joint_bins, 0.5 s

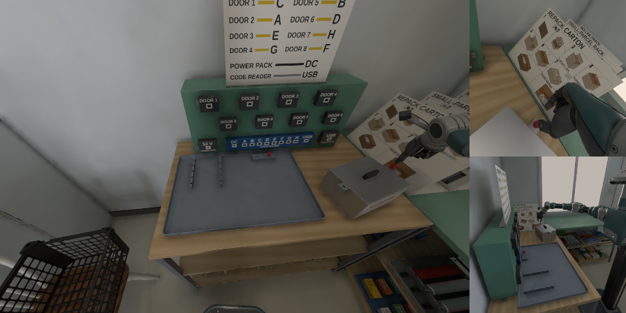R joints 85 72 -81 63 63 -63 50, 590 -619 162, 7 6 -100, 61 -79 -1, 15, tips 15 26 125, 15 69 125, 6 43 74, -10 40 66, -22 39 60. Torso joints 675. Base. Camera 136 -3 581, 72 3 -69, 4 -100 0

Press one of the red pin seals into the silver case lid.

124 117 124 116 119 126 124 40 128 128 128 128 128 128 128 128 128 128 128 128 128 128 128 128 128 128 128
